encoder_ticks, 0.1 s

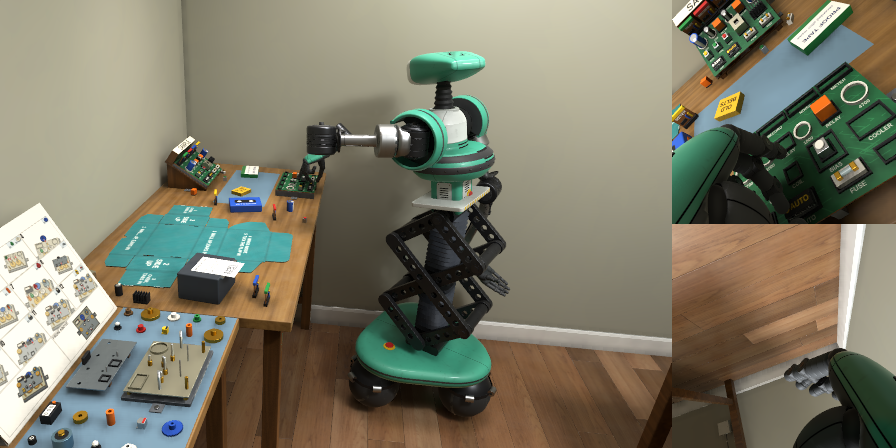R joints -23 8 0 50 0 -80 40, -200 -287 452, -95 32 -1, -20 -63 -75, 96, tips 15 -12 123, 21 106 124, 4 106 125, -13 107 122, -28 104 102. L joints 97 40 -99 114 48 -92 108, 511 124 856, 0 0 -100, -86 -51 0, 35, tips 15 -27 125, 23 -102 125, 6 -52 126, -10 -40 66, -21 -39 59. Torso joints 207. Base. Camera -624 1741 1546, 48 -78 -41, -83 -56 7
1790,2140,2045,2620,2047,1138,2508,96,15,-12,123,21,106,124,4,106,125,-13,107,122,-28,104,102,3154,2507,919,3350,2596,1005,3273,35,15,-27,125,23,-102,125,6,-52,126,-10,-40,66,-21,-39,59,207,0,0,2048

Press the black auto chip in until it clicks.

1790,2140,2045,2620,2047,1138,2508,96,15,-12,123,21,106,124,4,106,125,-13,107,122,-28,104,102,3154,2507,919,3350,2596,1005,3273,31,15,-31,125,23,-104,125,6,-51,125,-10,-40,66,-21,-39,59,207,0,0,2048
